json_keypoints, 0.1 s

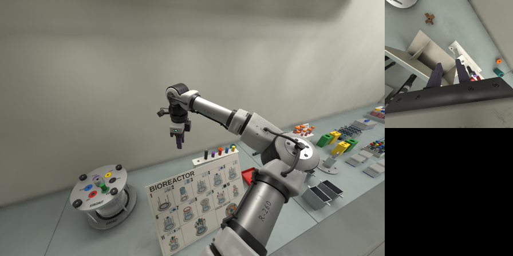R 682 -131 324, 0 1 -100, 87 -50 -1, 32. Base. Camera 254 -31 700, 78 -28 -56, -34 -94 0
{"arm": {"points": [682.6, -132.0, 443.5, 659.4, -118.3, 323.7, 704.8, -144.5, 323.4]}, "base": [0.0, 0.0, 0.000]}

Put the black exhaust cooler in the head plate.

{"arm": {"points": [686.0, -192.8, 454.5, 661.9, -180.7, 334.7, 709.0, -203.7, 334.4]}, "base": [-0.1, 0.1, 0.000]}
